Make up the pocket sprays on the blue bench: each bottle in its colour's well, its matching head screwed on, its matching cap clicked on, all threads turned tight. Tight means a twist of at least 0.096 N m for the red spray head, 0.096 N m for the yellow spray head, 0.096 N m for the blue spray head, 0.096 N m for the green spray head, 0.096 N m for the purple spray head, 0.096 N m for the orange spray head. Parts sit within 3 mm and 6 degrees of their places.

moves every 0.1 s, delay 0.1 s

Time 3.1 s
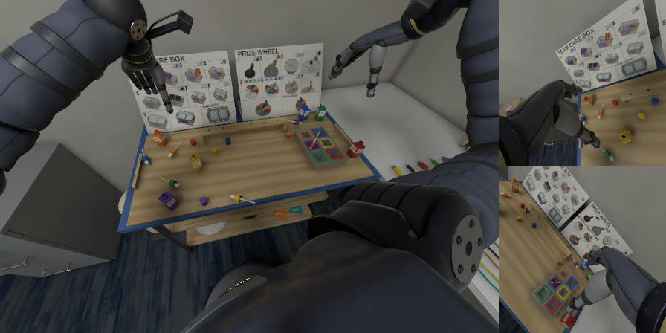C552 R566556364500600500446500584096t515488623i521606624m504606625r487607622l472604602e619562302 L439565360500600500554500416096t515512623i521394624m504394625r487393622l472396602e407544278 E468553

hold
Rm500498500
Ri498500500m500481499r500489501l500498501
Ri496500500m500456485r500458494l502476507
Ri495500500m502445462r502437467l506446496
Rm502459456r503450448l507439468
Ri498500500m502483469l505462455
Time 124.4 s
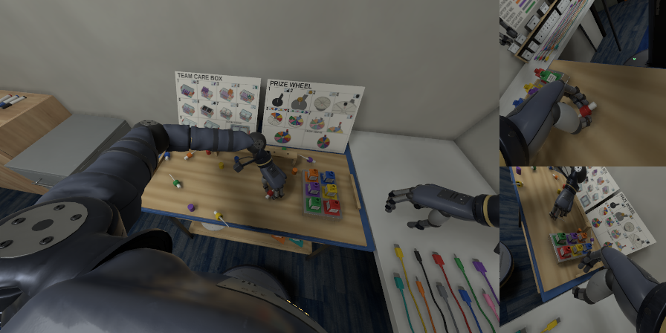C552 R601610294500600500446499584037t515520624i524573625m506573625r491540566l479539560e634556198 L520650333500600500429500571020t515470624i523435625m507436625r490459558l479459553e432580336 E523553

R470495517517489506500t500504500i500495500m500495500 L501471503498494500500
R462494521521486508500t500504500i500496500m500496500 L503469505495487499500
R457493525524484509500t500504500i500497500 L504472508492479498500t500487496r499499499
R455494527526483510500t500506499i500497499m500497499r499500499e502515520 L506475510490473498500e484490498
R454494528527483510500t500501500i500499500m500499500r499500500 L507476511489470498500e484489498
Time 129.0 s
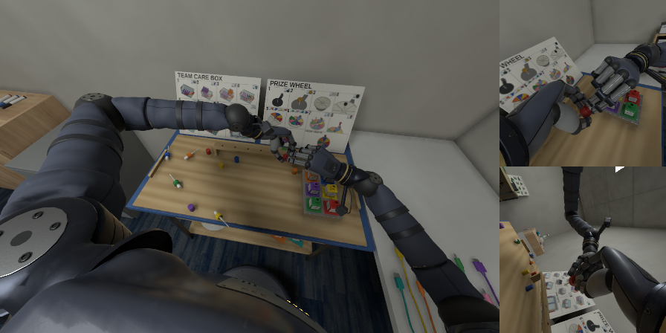C552 R535607341438543566435425487006t515534624i524555625m507555625r490540561l479540555e607610242 L530609346536589472422512438022t515472624i524435625m506435626r490457556l478458551e415560334 E523553

R500499500 Lt500504500i500496500m500496500
Rm499497499r500501497l500501498 L499498500500501500500t500504500m500495500r500500503l500502504
L496490503500500500500t500503500i500498500r500501504l500501503
L492482506r500501507l501502505
Ri498494498m500498499r500501499l500501498 L485476507501500501500l501501503
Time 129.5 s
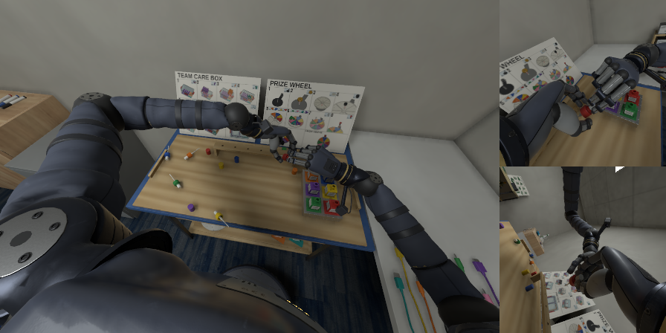C552 R535607341438543566435425487005t515534624i524555625m506553624r490541557l478541552e607610242 L530608346536589472422512438032t515476624i524430625m506429626r490459559l478460553e414560334 E523553

R501500499500499499500 L478476507502502502500r500500504
R505499497499496495500 L467486505505506504500r500500502l500500502
R511499494498492491500r500501499 L458499502507510507500r500500502
R517499490497487486500e521470512 L452507500509512508500l500500502
R522499488496483482500 L450510498510512508500
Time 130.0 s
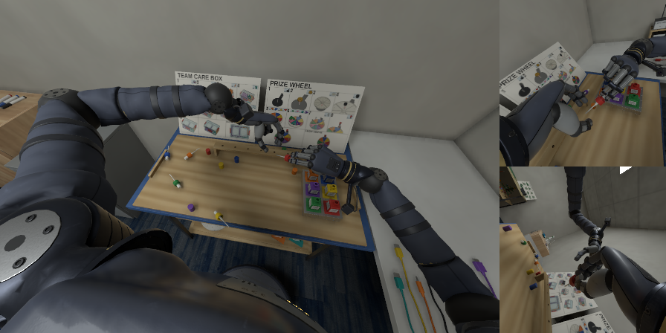C552 R537607340437548561431430484005t515534624i524555626m506553624r490542556l478542551e610606243 L515600349528593476417511445033t515477624i524429625m506428626r490459565l478461557e403555328 E523553

R525497487496480479500 L449512498510512509500l501500501
R526498485495479477500t502511497i498492497 L450513498510512509500l501500501
R527498485494479476500t502513496i498491496m500497499 L452512498510512509500
R527498485494479476500 L454511498509512508500
R526498485495478476500e502466524 L461509498507510507500
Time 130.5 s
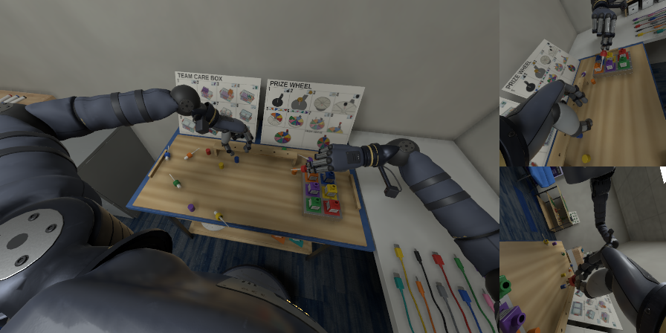C552 R551608331444575535418457461004t515535624i524555625m506553624r490542556l478542551e619588253 L488606349510599490406506466033t515477624i524429625m506428626r490459566l479461559e388555314 E523553

R525499484495478476500 L469507499506508506500
R524499484495478476500 L479505499504505504500
R524500484494478476500 L488503499502503502500
R523500485495479477500e494476519 L494502500501502501500
R521500486495480478500e497469514
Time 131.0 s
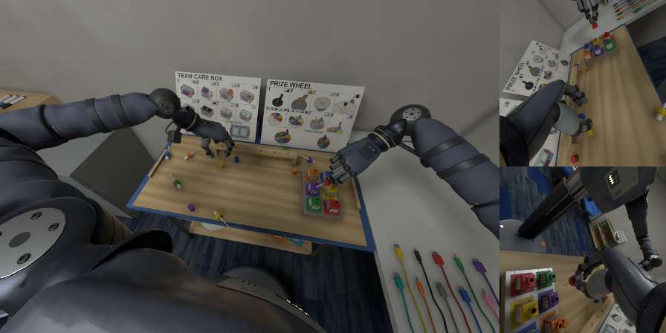C552 R565608322472595511427486433004t515535624i524555625m506553625r490542556l478542551e618573264 L473609349501600499402501479033t515477624i524429625m506428626r490459566l479461559e381554306 E523553

R518501488496483481500e498470511
R513503490497487486500e498476508 L500500499
R507506494498493492500t502511497m500498500e499487503
R503508497t502508498i498493498m500499500e499492503
R501507499e500496501
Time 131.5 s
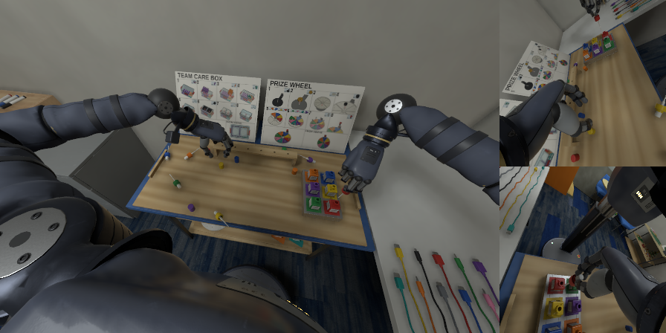C552 R575609316500600501445501416004t515535624i524555625m506553625r490542556l478542551e618561268 L472610349500600500402500480033t515477624i524429625m506428626r490459566l479461559e381554305 E523553

Rt502509497i498492497e500496501
hold
L500499500
hold
hold
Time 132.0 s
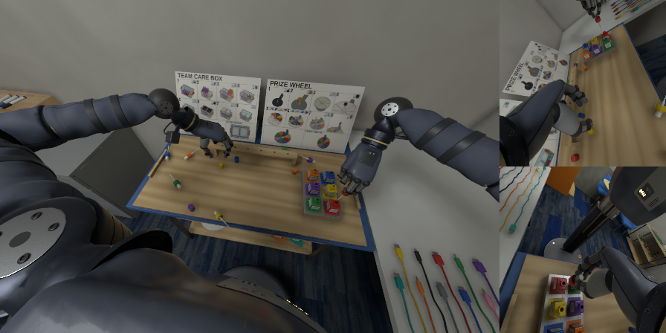C552 R575611316500600501446501416005t515534624i524555625m506553625r490542556l478542551e618559269 L472610349500600500402500480033t515477624i524429625m506428626r490459566l479461559e381554305 E523553

hold
R499502500497500501500
R499503500495500503500
R499505500494499503500e494502507
R499508501496499502500e495498506
R500512500498500501500e497498504
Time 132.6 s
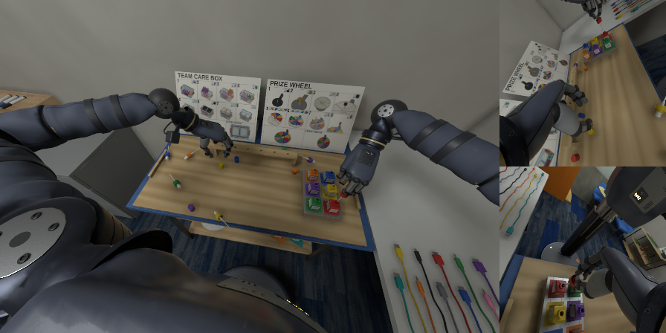C552 R575613316497600494446493416005t515534624i524555625m506553625r490542556l478542551e616560270 L472610349500600500402500480033t515477624i524429625m506428626r490459566l479461559e381554305 E523553

R500517500e498502502
R500521500
R500523500
R500521500
R500517499
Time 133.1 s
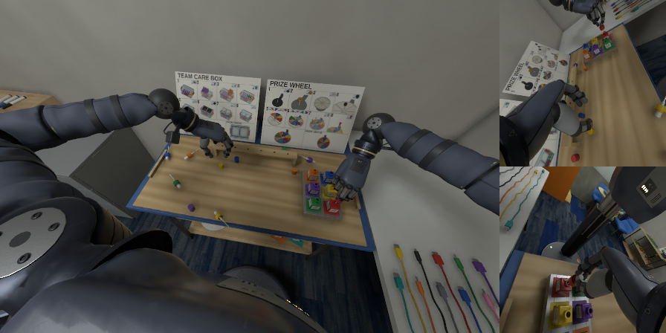C552 R575623316496600493446492416005t515534624i524555625m506553625r490542556l478542551e614563272 L472610349500600500402500480033t515477624i524429625m506428626r490459566l479461559e381554305 E523553

R500512500
R500509500
R500505500
hold
R501504500t502511497i498492497
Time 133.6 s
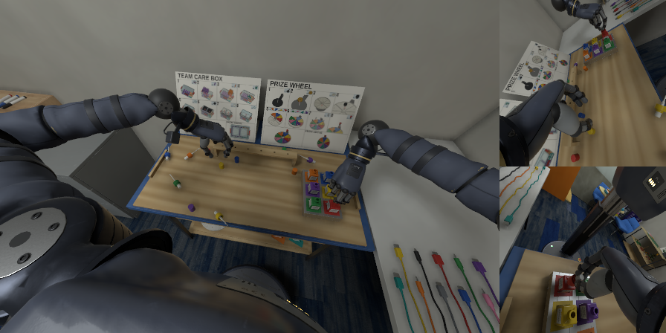C552 R575628316496600493446492416004t515534624i524555625m506553625r490542556l478542551e614566272 L472610349500600500402500480033t515477624i524429625m506428626r490459566l479461559e381554305 E523553

Rt503512496i498491496m500498499
Rt503513496
hold
R502503499499502500500
R502503499499513500500i498490496
R501502500500526500500t502510497i498491497m500498500e515501482
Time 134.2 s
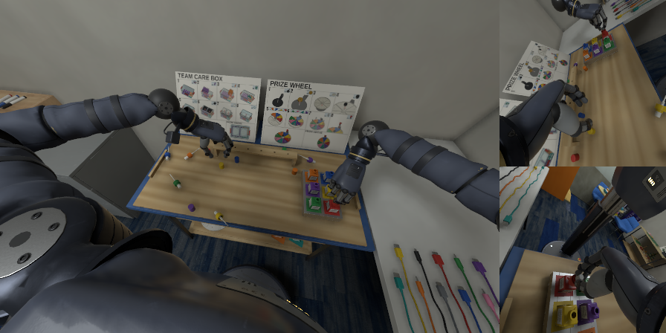C552 R575628316496600492444491418004t515535624i524555625m506553625r490542556l478542551e614566272 L472610349500600500402500480033t515477624i524429625m506428626r490459566l479461559e381554305 E523553

R501502500500540500500t503512497
R501502499500551500500t503513496i497491496m499497499e529500459
R501502499500556500500
R502502500500557500500m500498499
R501502500500557500500e523494449
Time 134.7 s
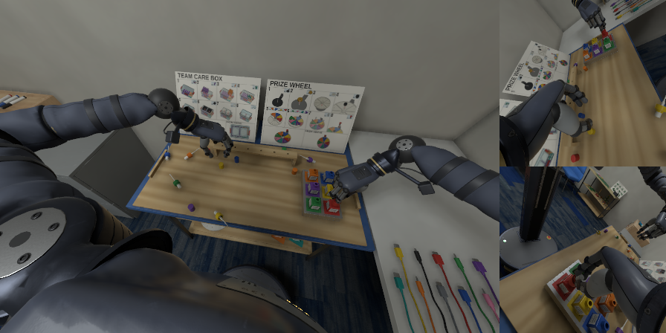C552 R575628316493600498401493485004t514535624i524554625m506553625r490542556l478542551e625566255 L472610349500600500402500480033t515477624i524429625m506428626r490459566l479461559e381554305 E523553

R501502499500555500500
R500502499501546501500e513484464
R500502499501536501500
R501502499500530500500
R501502499500529500500
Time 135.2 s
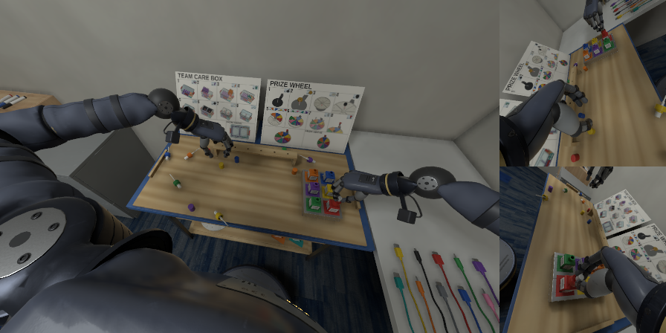C552 R575628316494600504422493563004t514535624i524554625m506554624r490542556l478542551e634560235 L472610349500600500402500480033t515477624i524429625m506428626r490459566l479461559e381554305 E523553

R500502499500528500500e502488494
R499502498500527501500t505513496i497490496
R499502499500527501500
R500502499500527500500
R500503499500532500500
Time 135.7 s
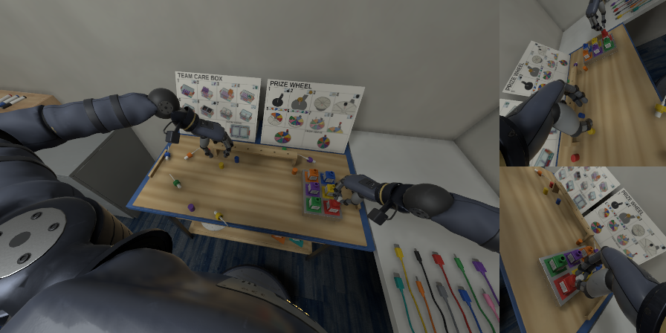C552 R575628316496600507462492592004t515535624i523554625m506554624r490542556l478542551e635557231 L472610349500600500402500480033t515477624i524429625m506428626r490459566l479461559e381554305 E523553

R500502499500539500500
R499502500500544500500e492522523
R499502500500550500500
R499502500500555499500e479526550
R499502500500557499500
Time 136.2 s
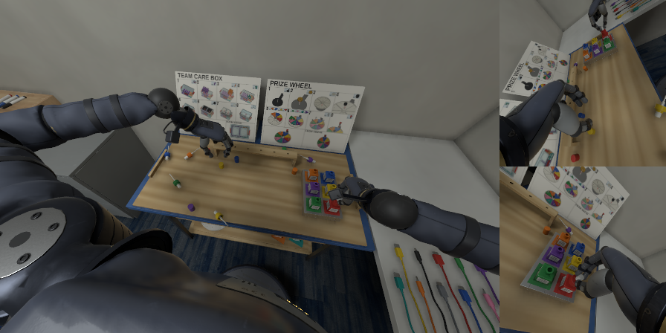C552 R575628316501600507537493593004t515535624i523554625m506554624r490542556l478542551e632568239 L472609349500600500402500480033t515477624i524429625m506428626r490459566l479461559e381554305 E523553

R499502500500557499500e466525555
R498502500499555500500e466510553
R498502500499552499500e469477555
R499502500499545499500e473461548
R500502501499536499500t504511497i498492497m500499500e478467534
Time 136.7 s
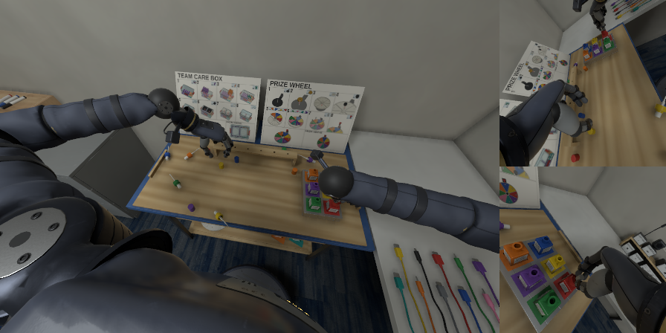C552 R575629316507600503597492522004t515535624i523554625m506554624r490542556l478542551e616573267 L472610349500600500402500480033t515477624i524429625m506428626r490459566l479461559e381554305 E523553

R500501500499521499500t502504499i499497499e486480519
Rt500499500i500501500m500501500
Rt500498500i500502500m500502500e498494503
Rt500497500i500503500m500503500 L500500500
Rt500496500i500504500m500505500
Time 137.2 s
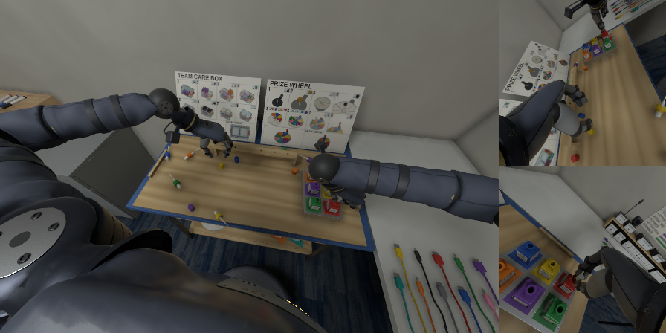C552 R575629316508600500600492496008t514533624i524557625m506555624r490542556l478542551e610563276 L472610349500600500402500480033t515477624i524429625m506428626r490459566l479461559e381554305 E523553

Rt501490500i501513500m500515501r500498503l500499501
Rt501493500i500511500m500517501r500498506l501498505 L501500500
Rm500510501r500499505l500499504
R500500500500491501500m500502500r500500503l501499506e503487499
R500501500499477501500m500498500r500500502e507476496
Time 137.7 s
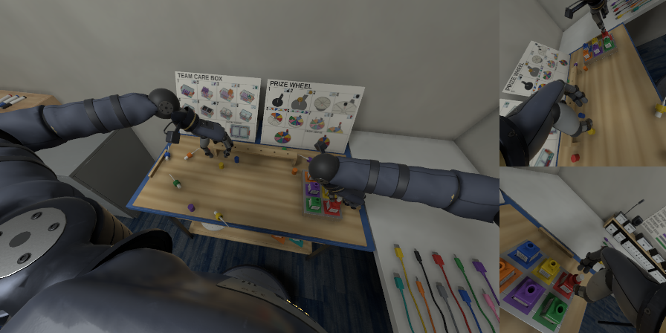C552 R575629316508600500600492498031t515525624i524569625m506571625r490541561l478540555e610562276 L472610349500600500402500480033t515477624i524429625m506428626r490459566l479461559e381554305 E523553

R501501500497461501500r500500502l501499504
R501502500496449502500r500500502l500500502
R501503499496442503500r500500502
R501503499497439503500r500500502l500500501
R500502500498439503500r500500502e531484448
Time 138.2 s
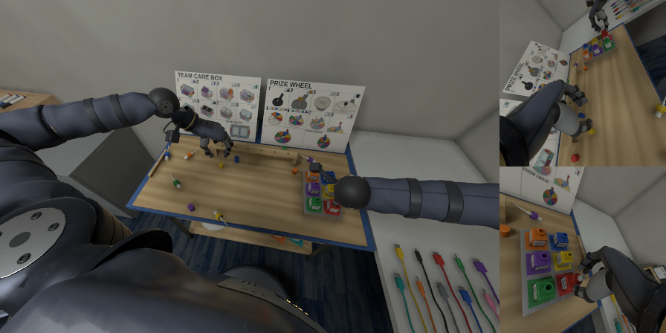C552 R575630316505600499568497573030t515524624i524569625m506569625r490541564l479539559e620551266 L472609349500600500402500480033t515477624i524429625m506428626r490459566l479461559e381554305 E523553

R500502500498439503500
R500502500499442503500e516480460
R500502500500447503500
R500501501500455503500e494464500
R501500502501470502500
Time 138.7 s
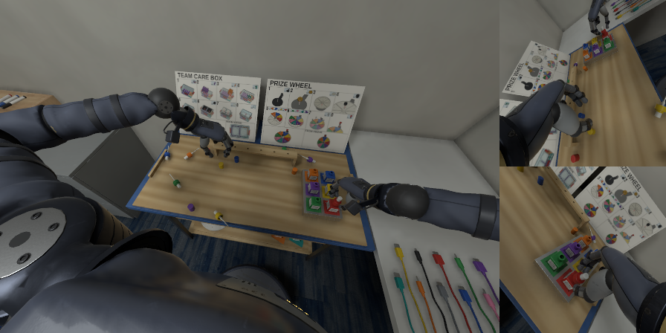C552 R575632315501600499472501596030t515524624i524569625m506569625r490541566l479539560e630541245 L472609349500600500402500480033t515477624i524429625m506428626r490459566l479461559e381554305 E523553

R501499502501482501500e489476512
R501501500500487501500e492486509
R501500500500489500500e496493505
R501500500500489500500e499499502
R500500501500488500500e503507498
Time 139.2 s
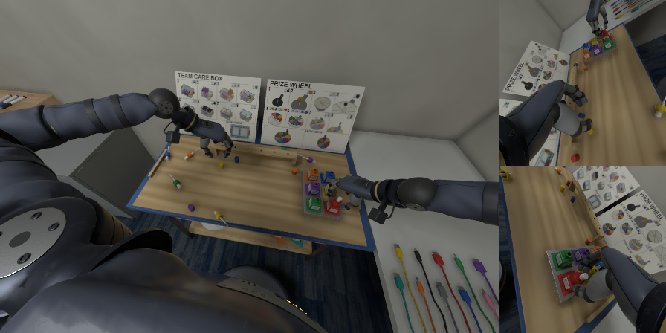C552 R575632316500600500443500582030t515524624i524569625m506569625r490541566l479539560e626531250 L472610349500600500402500480033t515477624i524429625m506428626r490459566l479461559e381554305 E523553

R500501501500488500500
R499501500500487500500
R500501499500487500500
R500501499500484500500e509531489
R500501500500476500500e508541490
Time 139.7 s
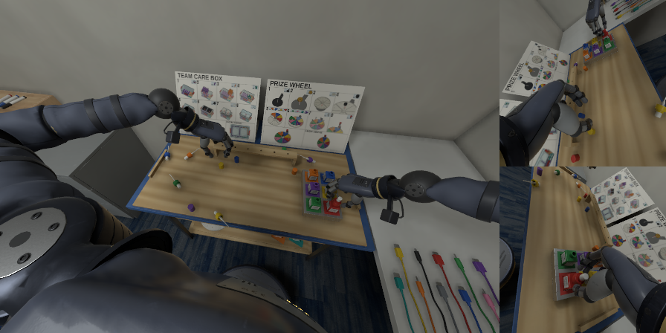C552 R575632316501600500426501567030t515524624i524569625m506569625r490541566l479539560e630540246 L472610349500600500402500480033t515477624i524429625m506428626r490459566l479461559e381554305 E523553

R500501500500467501500e503546497 Le500500500
R501502500500461501500e497539508
R501501500500452500500
R500500500500444500500e481512541
R499500501500440500500
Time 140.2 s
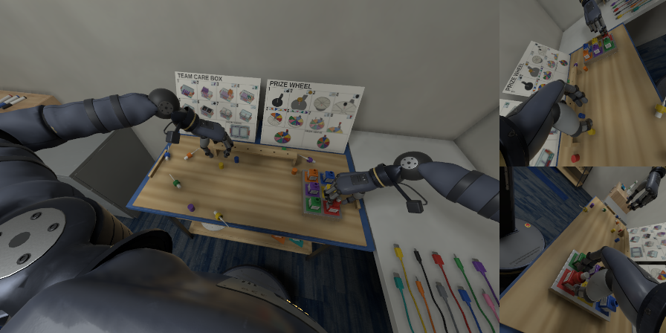C552 R575633316500600500400500502030t515524624i524569625m506569625r490541566l479539560e629559249 L472610349500600500402500480033t515477624i524429625m506428626r490459566l479461559e380554305 E523553

R499500501500441500500
R499500500500450499500e474500539
R500499500500462499500t500503500i500496500m500497500
R501499500500479499500t500504500i500495500m500496500
Rt500504500i500495500m500496500
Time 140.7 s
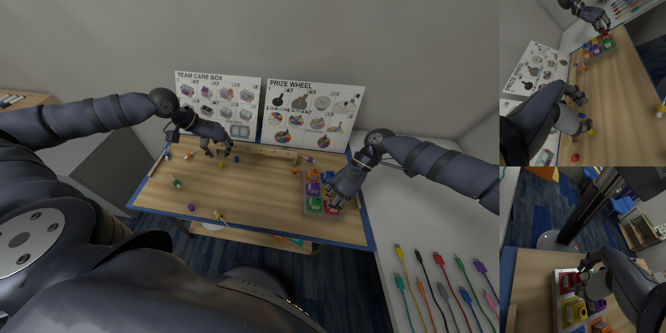C552 R575632316499600500434499425027t515526624i524567625m506568625r490541566l479539560e618560268 L472609349500600500402500480033t515477624i524429625m506428626r490459566l479461559e381554305 E523553

Rt500504500i500496500m500496500
R500501500500502499500t500501500 L500500500
R500501500500513499500t501508498i499496499m500497499r500500499l500500499 L499500500
R500501500500527500500t501516495i499493497m500495497r500500497l501500497e514501481
R501501499500543500500t502520494i499491497m499493497
